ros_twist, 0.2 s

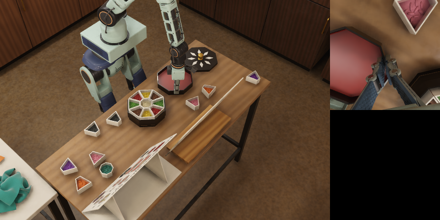R 403 58 37, -1 0 -100, 71 -71 0, 4. Base. Camera 1196 -950 1479, -41 47 -78, 75 66 1

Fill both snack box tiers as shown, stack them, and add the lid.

twist: {linear: {x: -0.001, y: 0.000, z: 0.003}, angular: {x: 0.00, y: 0.00, z: 0.00}}
gripper: {position: 0.000}
cmd_vel: {linear: {x: 0.000, y: 0.000}, angular: {z: 0.00}}
